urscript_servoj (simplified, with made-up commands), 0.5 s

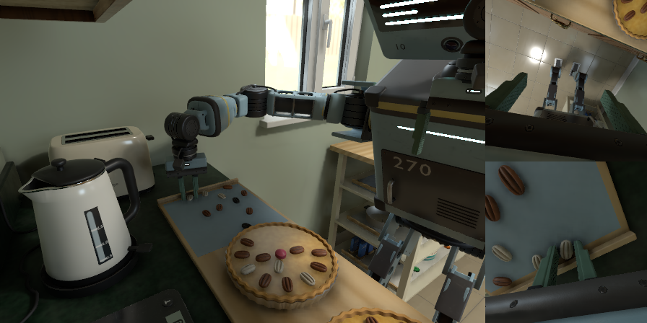R joints 123 59 -103 76 95 -86 -49, 556 -466 26, -1 -1 -100, 91 -42 -1, 25. L joints 145 28 -81 115 -56 99 -88, 339 82 251, 0 0 -100, 0 -100 0, 110. Torso joints 420. Base. Camera 875 185 413, -58 -73 -37, -78 63 -1
right: servoj([2.1473, 1.0265, -1.8022, 1.3225, 1.6650, -1.4924, -0.8486])
right: rq_move(198)
left: servoj([2.5284, 0.4954, -1.4062, 2.0144, -0.9784, 1.7223, -1.5370])
left: rq_move(0)
set_torso([0.420])
set_base([0.000, 0.000, 0.0000])

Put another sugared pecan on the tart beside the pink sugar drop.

right: servoj([2.1498, 1.0269, -1.7998, 1.3232, 1.6649, -1.4969, -0.8483])
right: rq_move(255)
